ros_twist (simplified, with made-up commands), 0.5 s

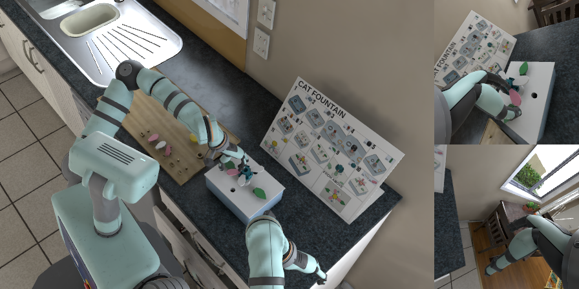R 366 -363 284, 0 0 -100, 64 -77 0, 81, tips 13 -10 103, 18 89 104, 3 90 105. L 462 29 165, -13 4 -99, -89 43 14, 44, tips 13 -11 104, 20 -67 105, 6 -69 106. Base. Camera 5 -535 1269, 35 48 -80, 81 -58 0

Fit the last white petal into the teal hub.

right_twist: {linear: {x: -0.001, y: -0.001, z: 0.000}, angular: {x: 0.00, y: 0.00, z: 0.00}}
right_gripper: {position: 0.081}
right_thumb: {thumb_x: 0.000, thumb_y: 0.000, thumb_z: 0.000}
right_index: {index_x: 0.000, index_y: 0.000, index_z: 0.000}
right_middle: {middle_x: 0.000, middle_y: 0.000, middle_z: 0.000}
left_twist: {linear: {x: -0.029, y: 0.107, z: 0.011}, angular: {x: -0.02, y: -0.05, z: -0.36}}
left_gripper: {position: 0.026}
left_thumb: {thumb_x: 0.000, thumb_y: -0.012, thumb_z: -0.001}
left_index: {index_x: 0.000, index_y: 0.009, index_z: -0.001}
left_middle: {middle_x: 0.000, middle_y: 0.009, middle_z: -0.002}
cmd_vel: {linear: {x: 0.000, y: 0.000}, angular: {z: 0.000}}
